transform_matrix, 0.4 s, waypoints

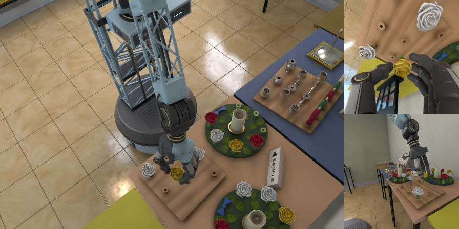R 712 -337 939, 16 -23 -96, 82 57 0, 44, tips 0 -33 175, 30 27 177, 0 34 178, -30 27 177. Camera 998 -501 1825, -45 29 -84, 65 76 -9
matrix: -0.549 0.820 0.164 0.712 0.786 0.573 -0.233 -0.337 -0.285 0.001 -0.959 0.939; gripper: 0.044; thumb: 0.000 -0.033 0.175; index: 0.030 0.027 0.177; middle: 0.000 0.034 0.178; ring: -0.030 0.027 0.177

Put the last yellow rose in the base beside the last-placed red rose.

matrix: -0.549 0.820 0.160 0.738 0.787 0.572 -0.233 -0.187 -0.282 -0.002 -0.959 0.975; gripper: 0.028; thumb: 0.000 -0.029 0.174; middle: 0.000 0.027 0.177
